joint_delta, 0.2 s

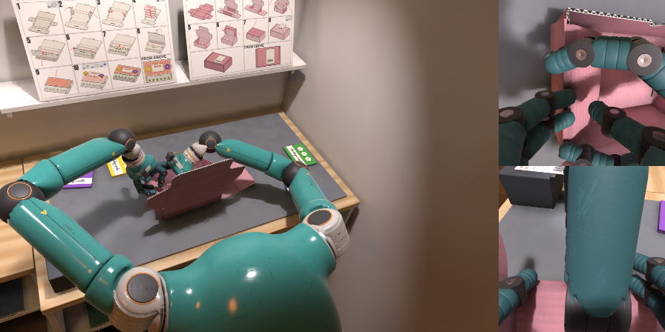R joints 87 42 -45 93 -78 60 -135, 523 82 99, -7 82 -57, 99 14 9, 84, tips 0 -51 145, 12 50 147, -12 50 146. L joints 124 65 -88 101 -67 64 -27, 526 74 105, 3 -36 -93, 8 -93 36, 11, tips 0 15 145, 12 -13 146, -12 -14 146. Torso joints 372. Base. Camera -293 276 1024, 60 -40 -69, -44 -89 13

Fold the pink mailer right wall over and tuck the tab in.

R496501498495495502484498t500501501i500500500m500498500 L493488493492489499502504t500501500i500498501m500499501 B500500500
